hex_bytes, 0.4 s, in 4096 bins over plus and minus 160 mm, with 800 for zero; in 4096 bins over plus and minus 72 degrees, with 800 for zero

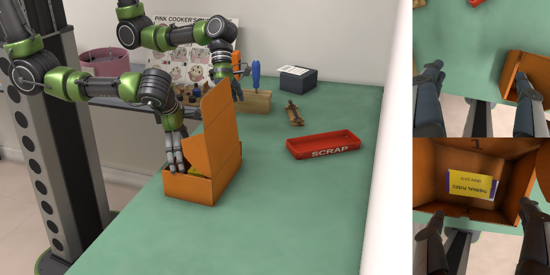R -96 600 1007, 17 98 -5, -15 -3 -99, 126, tips 0 -77 145, 12 74 147, -12 76 146. L 51 549 1181, 20 98 1, -30 8 -95, 126, tips 0 73 147, 12 -74 146, -12 -74 147. Base. Camera 696, -2 48 88, 100 5 0

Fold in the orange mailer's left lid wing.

8008008008008008000CB80081880D8008008008007EF80878AA5A8297C38DF68D0048008137F3800800800800800800800800800
